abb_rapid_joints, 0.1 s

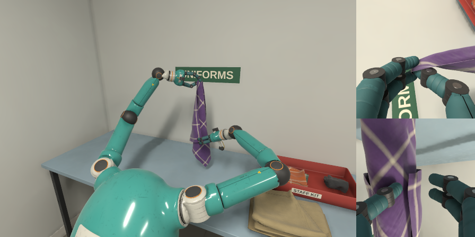R joints 126 85 -73 104 139 -42 -126, 570 -79 242, 27 86 -44, -95 30 0, 36, tips 0 -27 146, 12 26 147, -12 26 147. L joints 150 47 -43 61 -92 65 -172, 619 -30 581, 63 -75 -21, -12 17 -98, 0, tips 0 5 146, 12 -3 146, -12 -4 148. Torso joints 304. Base. Camera -442 -457 735, 84 45 -32, 46 -89 -3
T_ROB_R: MoveAbsJ [125.6,85.2,-73.3,103.8,139.4,-41.8,-126.5], vmax, fine, tool0;
T_ROB_R: g_MoveTo 35.7;
T_ROB_R: Set_thumb [0.0,-27.0,145.8];
T_ROB_R: Set_index [11.5,25.8,147.0];
T_ROB_R: Set_middle [-11.5,25.9,146.8];
T_ROB_L: MoveAbsJ [149.6,47.1,-43.4,61.3,-91.8,64.9,-172.4], vmax, fine, tool0;
T_ROB_L: g_MoveTo 0.0;
T_ROB_L: Set_thumb [0.0,4.6,146.1];
T_ROB_L: Set_index [11.5,-3.3,146.0];
T_ROB_L: Set_middle [-11.5,-4.0,147.8];
Set_torso [304.2];
Set_base [0.0,0.0,0.0];

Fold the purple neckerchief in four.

T_ROB_R: MoveAbsJ [125.9,84.6,-73.5,103.7,138.6,-41.3,-125.5], vmax, fine, tool0;
T_ROB_R: g_MoveTo 36.2;
T_ROB_R: Set_thumb [0.0,-27.6,145.7];
T_ROB_R: Set_index [11.5,25.9,146.9];
T_ROB_R: Set_middle [-11.5,26.0,146.7];
T_ROB_L: MoveAbsJ [149.6,47.1,-43.4,61.3,-91.7,64.9,-172.4], vmax, fine, tool0;
T_ROB_L: Set_thumb [0.0,-10.9,138.8];
T_ROB_L: Set_index [11.5,6.6,141.9];
T_ROB_L: Set_middle [-11.5,8.4,141.8];
Set_base [0.1,0.0,0.0];
